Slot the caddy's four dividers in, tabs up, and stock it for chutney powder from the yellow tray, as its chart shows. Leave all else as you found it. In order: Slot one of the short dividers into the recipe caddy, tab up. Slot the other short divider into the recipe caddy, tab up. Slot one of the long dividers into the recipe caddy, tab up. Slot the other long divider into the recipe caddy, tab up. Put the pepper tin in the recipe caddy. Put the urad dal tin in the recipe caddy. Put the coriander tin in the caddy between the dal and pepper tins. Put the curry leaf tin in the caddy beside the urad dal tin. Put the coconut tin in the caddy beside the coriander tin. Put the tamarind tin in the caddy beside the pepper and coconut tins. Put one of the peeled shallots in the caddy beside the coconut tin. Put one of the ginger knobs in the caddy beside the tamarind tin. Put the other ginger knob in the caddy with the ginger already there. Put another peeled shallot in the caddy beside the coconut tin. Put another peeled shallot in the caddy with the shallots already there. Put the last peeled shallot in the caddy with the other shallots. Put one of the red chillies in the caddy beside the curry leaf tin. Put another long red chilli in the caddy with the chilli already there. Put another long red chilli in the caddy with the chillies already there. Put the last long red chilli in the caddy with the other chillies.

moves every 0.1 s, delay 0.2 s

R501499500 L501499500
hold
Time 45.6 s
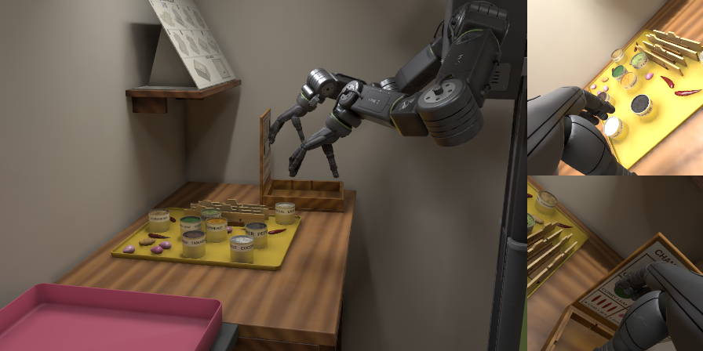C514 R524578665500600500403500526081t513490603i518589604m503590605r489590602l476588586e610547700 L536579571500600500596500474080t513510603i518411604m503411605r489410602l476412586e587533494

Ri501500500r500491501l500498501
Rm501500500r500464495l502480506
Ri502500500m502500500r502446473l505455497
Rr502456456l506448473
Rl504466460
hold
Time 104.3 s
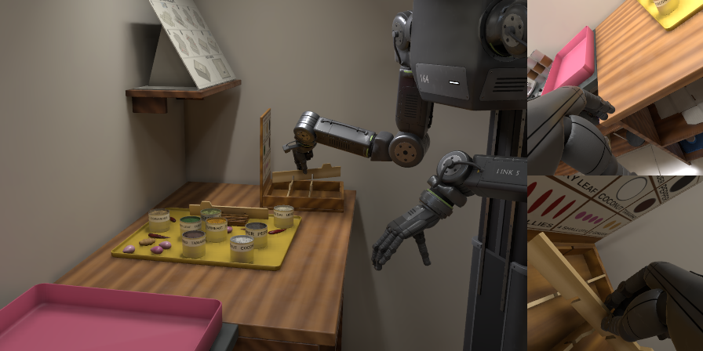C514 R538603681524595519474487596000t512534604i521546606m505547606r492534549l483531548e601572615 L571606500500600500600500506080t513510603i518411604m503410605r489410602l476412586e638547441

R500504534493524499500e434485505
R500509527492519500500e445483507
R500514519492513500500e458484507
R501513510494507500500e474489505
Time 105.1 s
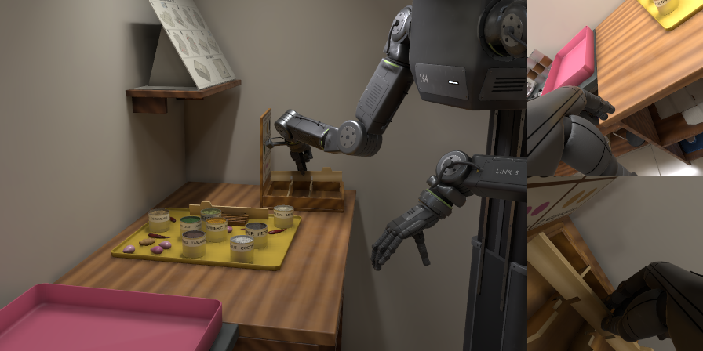C514 R538609696530595496513500599000t512534604i521546606m505547606r492534549l483531548e569566614 L571606500500600500600500506080t513510603i518411604m503410605r489410602l476412586e638547441

hold
R500501500503501502500
R500501499506502503500e499502490
R500502499509502504500
R500502498509502504500e498502484
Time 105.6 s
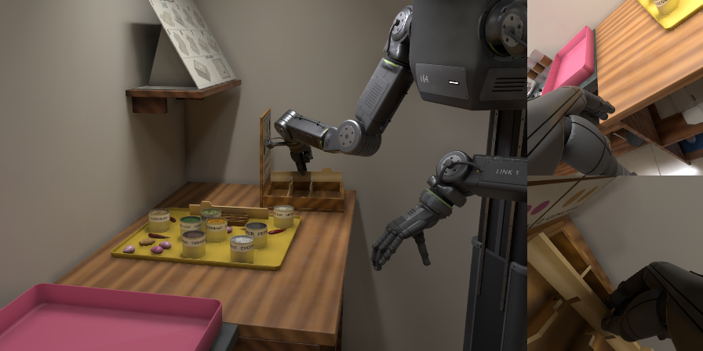C514 R538609696529596496513500599000t512534604i521546606m505547606r492534549l483531548e569566614 L571606500500600500600500506080t513510603i518411604m503410605r489410602l476412586e638547441

R500502499507502503500
R501503499
R501504500
R501504500501500500500
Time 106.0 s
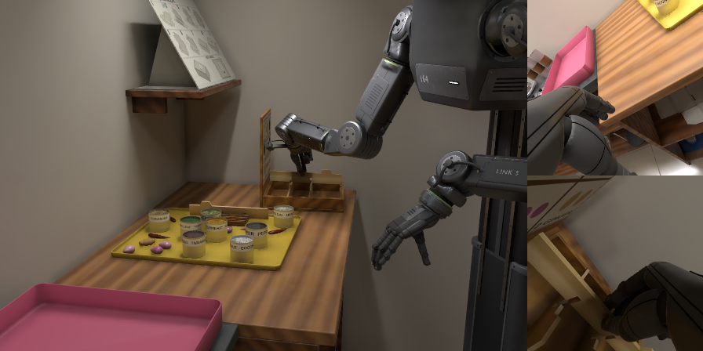C514 R538610696525597504516492598000t512534604i521546606m505547606r492534549l483531548e569567610 L571606500500600500600500506080t513510603i518411604m503410605r489410602l476412586e638547441

R501504501
hold
R502502500
R502502498
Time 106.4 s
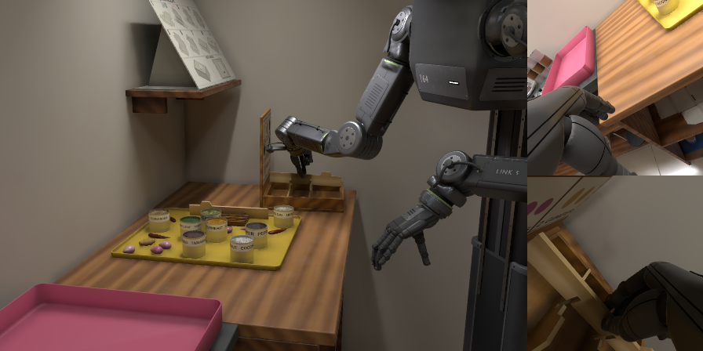C514 R538611696525597506516490598000t512534604i521546606m505547606r492534549l483531548e569567610 L571606500500600500600500506080t513510603i518411604m503410605r489410602l476412586e638547441

R502503498
R502503499500500499500
R502503500
R502502501
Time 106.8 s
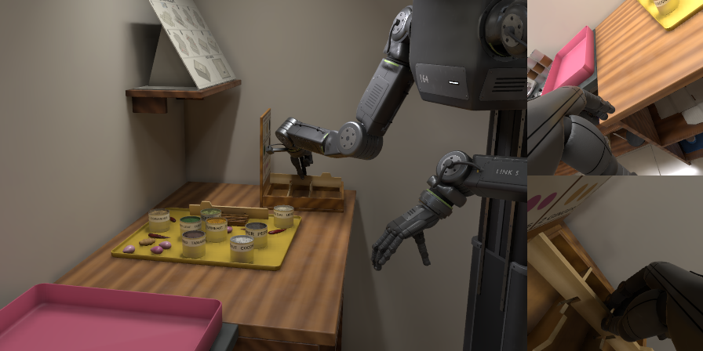C514 R538612696525597506516490598000t512534604i521546606m505547606r492534549l483531548e569567610 L571606500500600500600500506080t513510603i518411604m503410605r489410602l476412586e638547441

R501502501500500499500
R501502500500500498500
R500502500
R500502500
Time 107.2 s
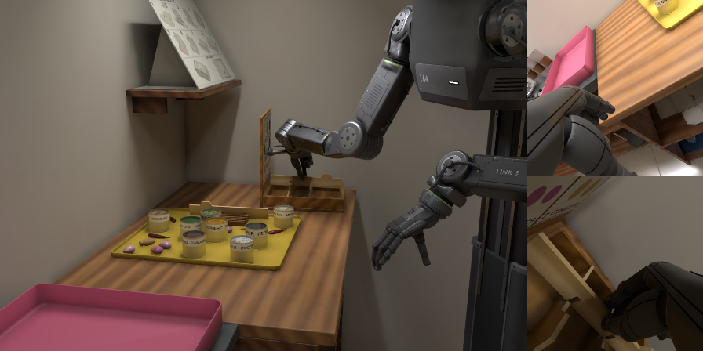C514 R538613696526596506516490598000t512534604i521546606m505547606r492534549l483531548e569567610 L571606500500600500600500506080t513510603i518411604m503410605r489410602l476412586e638547441

R500502500500500499500
hold
hold
hold
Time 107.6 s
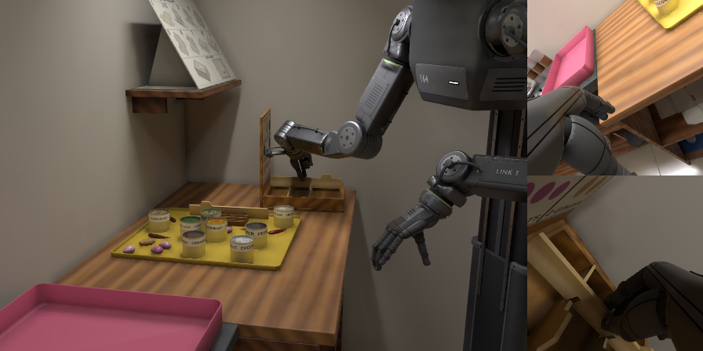C514 R538614696528596506516490598000t512534604i521546606m505547606r492534549l483531548e569567611 L571606500500600500600500506080t513510603i518411604m503410605r489410602l476412586e638547441

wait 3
R501501500
R501503500
R501506500
R501507500500500501500
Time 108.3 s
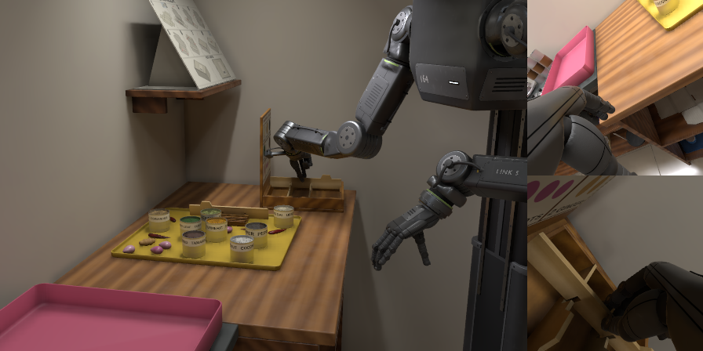C514 R538614696528596506516489598000t512534604i521546606m505547606r492534549l483531548e568567611 L571606500500600500600500506080t513510603i518411604m503410605r489410602l476412586e638547441

R501508500
R502509500
R501509500
R501509500
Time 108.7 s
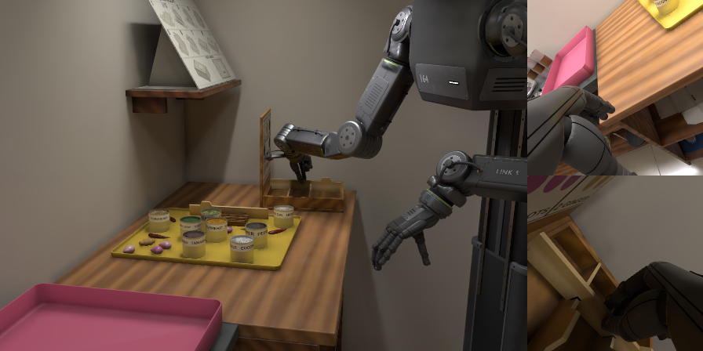C514 R538617696528596506516489598000t512534604i521546606m505547606r492534549l483531548e569567611 L571606500500600500600500506080t513510603i518411604m503410605r489410602l476412586e638547441

R501509500
R501508500
R501506500500500499500
hold
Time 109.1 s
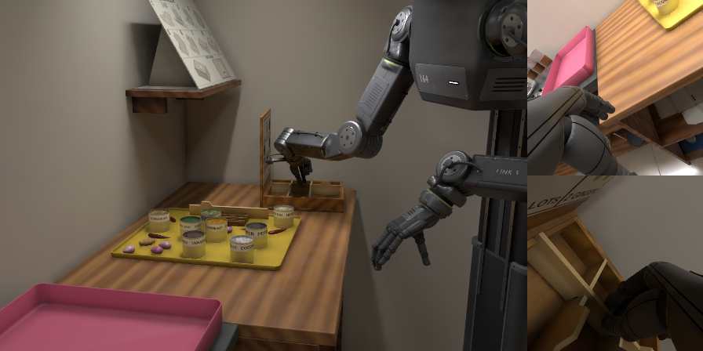C514 R538620696528596506516490598000t512534604i521546606m505547606r492534549l483531548e569567612 L571606500500600500600500506080t513510603i518411604m503410605r489410602l476412586e638547441

hold
hold
hold
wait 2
R501500500
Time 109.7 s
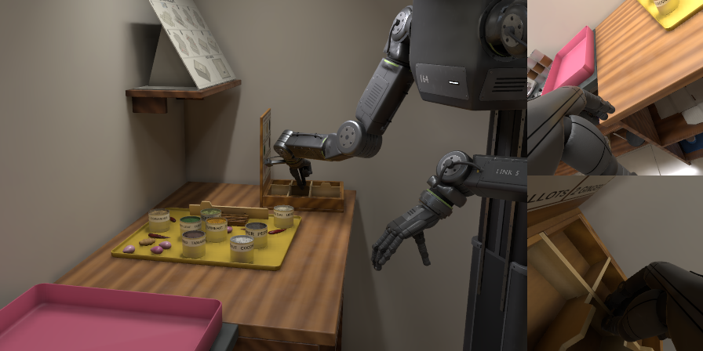C514 R538621696529596506516489598000t512533605i521546606m505547606r492534549l483531548e569567612 L571606500500600500600500506080t513510603i518411604m503410605r489410602l476412586e638547441

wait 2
R501501500t501510497i499495499m500495498
Rt500499500i500499500m500499500
Ri500501500m500501500
Rt500499500i500502500m500502500
R502499500t500499500i500503500m500502500
R502497500t500498500i500503500m500503500
R501489500t501492499i499508499m500508499r500500502l500501501
R502480500t501492499m500507499l499501502
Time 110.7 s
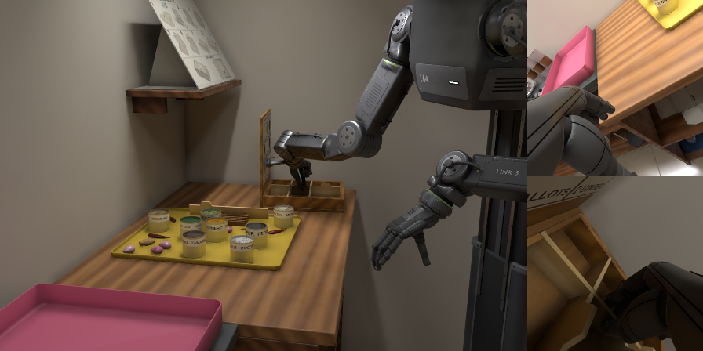C514 R538621696529596506516489598005t512531605i521549606m505549606r492534549l483531548e569567613 L571606500500600500600500506080t513510603i518411604m503410605r489410602l476412586e638547441

R508473499t501493500m500504500r500501504
R515470494t500497500r500500503
R515474477499500503500r500500503l500501501e507506468
R510478458499500505500
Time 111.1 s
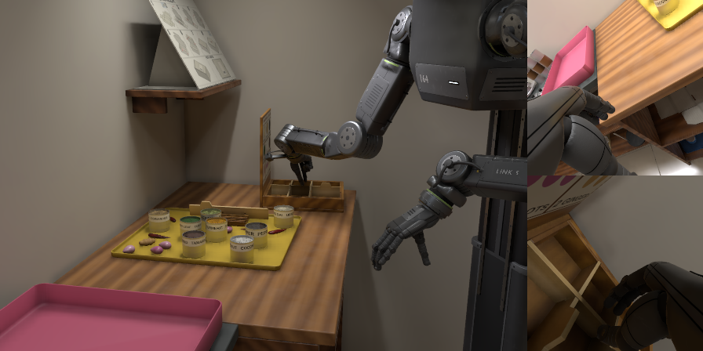C514 R539616696529596506516489598020t513524604i520556605m505556605r492534553l482532549e569567611 L571606500500600500600500506080t513510603i518411604m503410605r489410602l476412586e638547441

R499481441498500507500r500500502e515507450
R488483434498500507500e522507458
R475486433498500508500e516504464
R465490436498500508500e502497464
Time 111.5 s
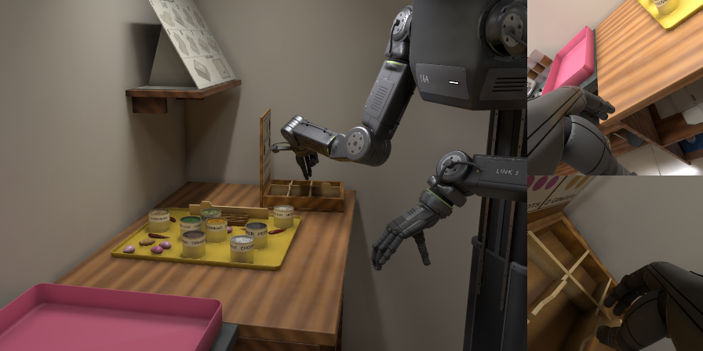C514 R541609684523597505516491598020t512523604i520556605m505556606r492534555l482533550e572569600 L571606500500600500600500506080t513510603i518411604m503410605r489410602l476412586e638547441

R455493442498501508500
R447496447498501507500
R441498454498501507500
R437500458498500507500
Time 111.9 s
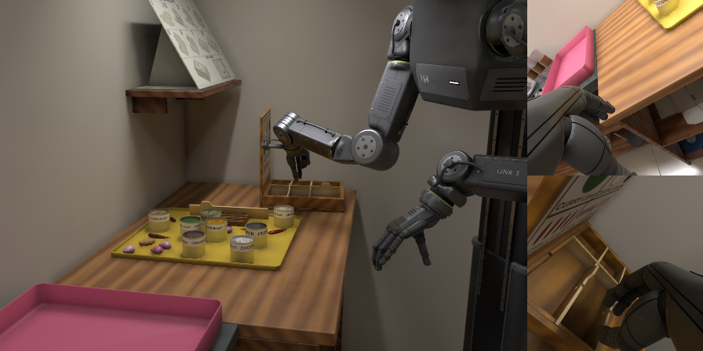C514 R530605664515599503517494598020t512523604i520556605m505556606r492534556l482533550e574569588 L571606500500600500600500506080t513510603i518411604m503410605r489410602l476412586e638547441

R435501462498500507500
R434502465499500507500
R434502466499500506500
R435502467499500506500e465480508
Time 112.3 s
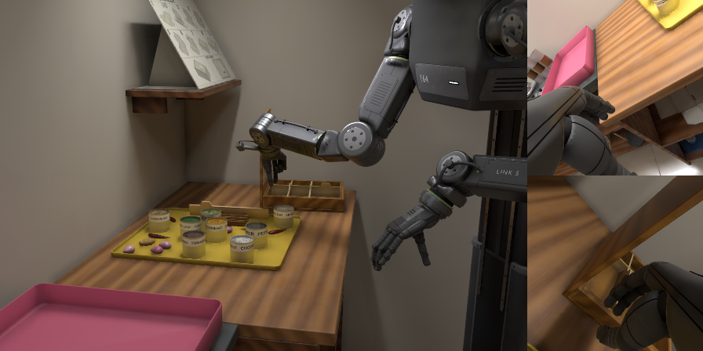C514 R510606651508600502518497598020t512523604i520556605m505556606r492534556l482533550e565564583 L571606500500600500600500506080t513510603i518411604m503410605r489410602l476412586e638547441

R443502471499500506500e469481511
R453502477499500505500e474484512
R470501485
hold
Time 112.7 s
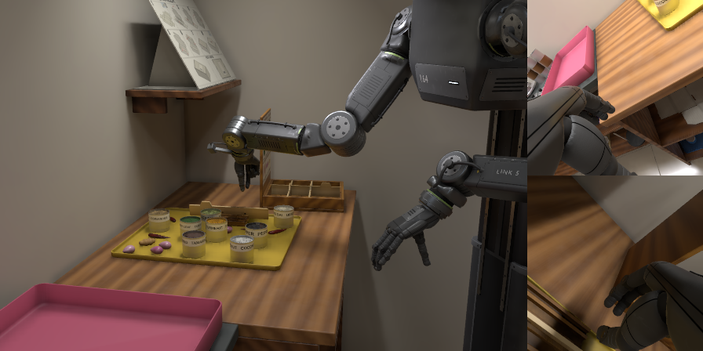C514 R489607641503600501518498598020t512523604i520556605m505556606r492534556l482533550e554558585 L571606500500600500600500506080t513510603i518411604m503410605r489410602l476412586e639547441

hold
R499499500499500501500
hold
hold
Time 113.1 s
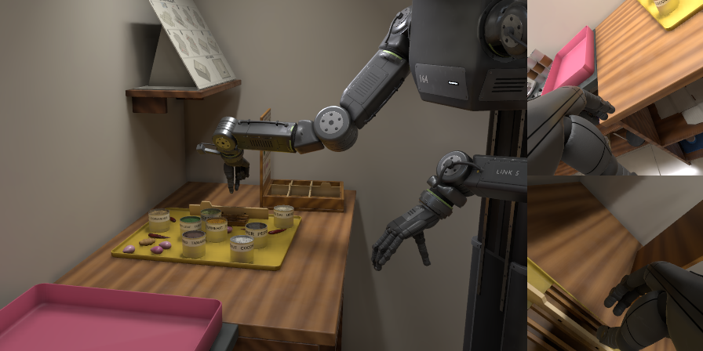C514 R484607638501600501518499598020t512523604i520556605m505556606r492534556l482533550e550556587 L571606500500600500600500506080t513510603i518411604m503410605r489410602l476412586e639547441

R500514499500499501500e502503509
R500527497e503505516
R500534497500498500500e501504515
R501532498e497500510
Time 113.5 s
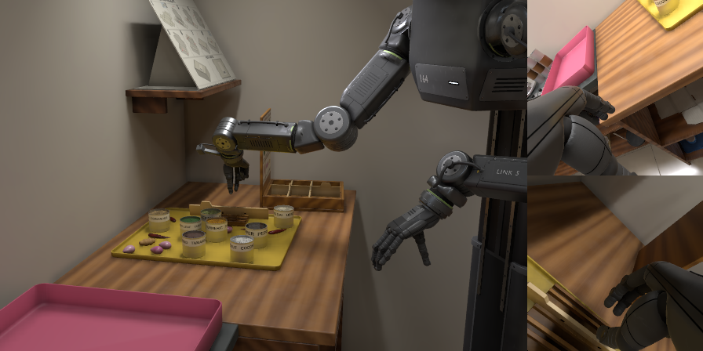C514 R483609638500600500518500598020t512523604i520556605m505556606r492534556l482533550e550556587 L571606500500600500600500506080t513510603i518411604m503410605r489410602l476412586e639547441

R501526500
R501519499
R501512499
R501506500
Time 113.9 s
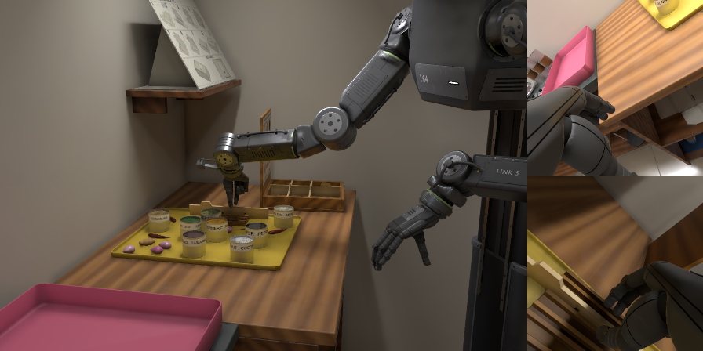C514 R483618638500600500517500599020t512523604i520556605m505556606r492534556l482533550e550556591 L571606500500600500600500506080t513510603i518411604m503410605r489410602l476412586e639547441

hold
hold
hold
Rt500502501i500497500m500496500
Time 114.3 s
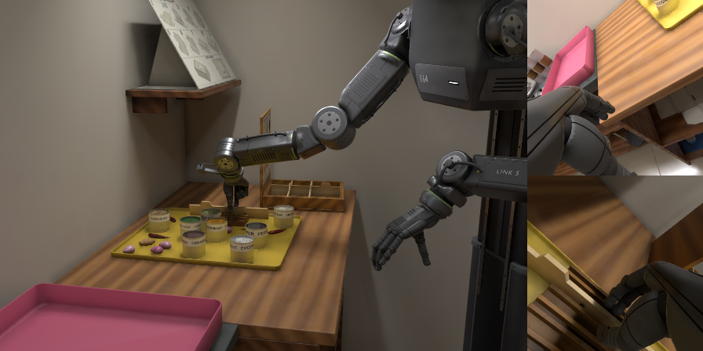C514 R483621637500600500517500599020t512523604i520556605m505556606r492534556l482533550e550556592 L571606500500600500600500506080t513510603i518411604m503410605r489410602l476412586e639547441

Rt500504501i500494500m500494500
Rt500505500
Rt500506500i500494500m500494500
Rt500506500i500494500m500494500
Rt500505500i500494500m500494500
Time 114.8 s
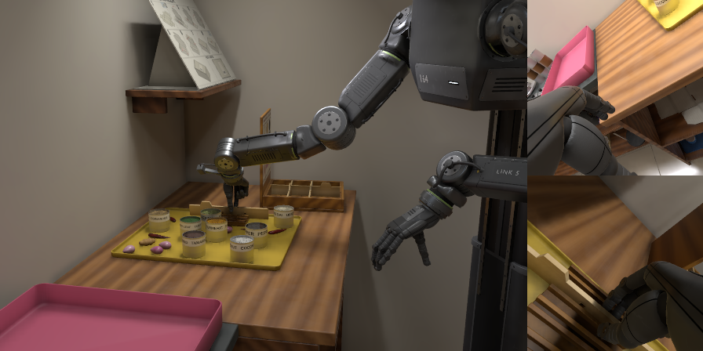C514 R483621637500600500517500599011t512527605i520551606m505550606r492534556l482533550e550556592 L571606500500600500600500506080t513510603i518411604m503410605r489410602l476412586e639547441

Rt500506499i500494499m500494499
Ri499497499m500497498
Rt501512496i498496498m500495497r500500498l500500498
Rt502519492i498493497m500493495l501500498
